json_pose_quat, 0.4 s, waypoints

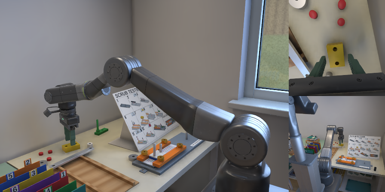R 806 43 44, 0 0 -100, 96 -29 0, 56. Base. Camera -115 690 508, 59 -77 -24, -80 -61 -1
{"arm": {"position": [0.806, 0.043, 0.044], "rotation": [0.001, -0.804, -0.594, -0.001], "gripper": 0.056}, "base": [0.000, 0.000, 0.000]}

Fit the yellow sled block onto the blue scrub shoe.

{"arm": {"position": [0.803, 0.043, 0.019], "rotation": [0.001, -0.794, -0.608, 0.000]}, "base": [0.000, -0.001, 0.001]}
